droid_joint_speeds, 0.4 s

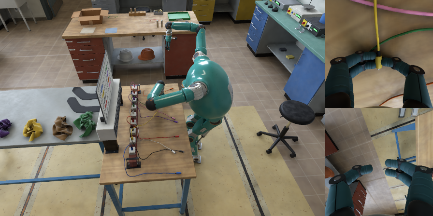R joints 64 117 -34 101 114 -93 -76, 394 -493 259, 1 0 -100, 1 100 0, 24, tips 0 -21 129, 12 20 130, -12 20 131. L joints 93 47 -81 121 74 -83 -96, 368 65 -2, 0 0 -100, 98 -20 0, 8, tips 0 12 126, 12 -13 128, -12 -12 128. Torso joints 417. Base. Camera 80 1394 1300, 14 -70 -70, -98 -19 -1

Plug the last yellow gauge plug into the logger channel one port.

[0.00, 0.00, 0.00, 0.00, 0.00, 0.00, 0.00, 0.81, 0.000, 0.000, 0.000, 0.000, 0.000, 0.000, 0.000, 0.000, 0.000, 0.00, 0.00, 0.00, 0.00, 0.00, 0.00, 0.00, 1.00, 0.000, -0.003, 0.000, 0.000, 0.004, 0.000, 0.000, 0.002, -0.001, 0.000, 0.000, 0.000, 0.000]
